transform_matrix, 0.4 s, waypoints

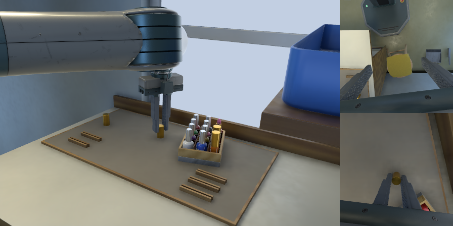R 658 -457 44, 0 0 -100, 79 -61 0, 23. L 354 72 325, 0 0 -100, 0 100 0, 128. Base. Camera -109 -792 419, 87 34 -36, 38 -92 3
right matrix: 0.612 0.791 0.002 0.658 0.791 -0.612 -0.001 -0.457 0.000 0.002 -1.000 0.044; gripper: 0.023
left matrix: -1.000 -0.001 -0.003 0.354 -0.001 1.000 0.002 0.072 0.003 0.002 -1.000 0.325; gripper: 0.128
base: 0.000 0.000 0.000

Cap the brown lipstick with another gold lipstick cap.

right matrix: 0.610 0.792 0.007 0.658 0.792 -0.610 -0.008 -0.458 -0.002 0.011 -1.000 0.054; gripper: 0.000
left matrix: -1.000 -0.001 -0.002 0.355 -0.001 1.000 0.000 0.073 0.002 0.000 -1.000 0.325
